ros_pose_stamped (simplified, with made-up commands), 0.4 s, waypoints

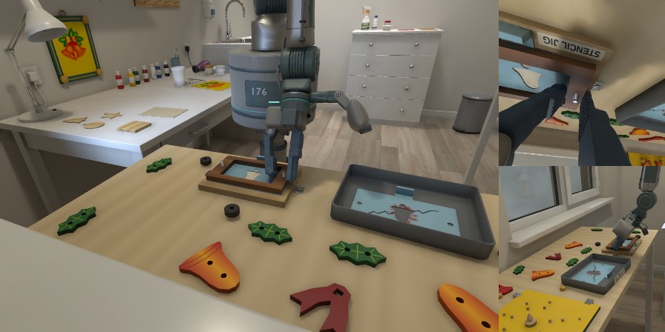R 595 142 36, 55 -1 -84, 14 99 8, 27. Base. Camera 1124 206 340, -85 -24 -47, -25 97 -3
pose: {position: {x: 0.5954, y: 0.1417, z: 0.0363}, orientation: {x: 0.079, y: 0.955, z: 0.019, w: 0.285}}
gripper: {position: 0.0266}
base: {forward: 0.0000, left: 0.0000, turn_left: 0.000}

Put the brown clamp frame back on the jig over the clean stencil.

pose: {position: {x: 0.5953, y: 0.1429, z: 0.0402}, orientation: {x: 0.078, y: 0.955, z: 0.018, w: 0.285}}
gripper: {position: 0.0347}
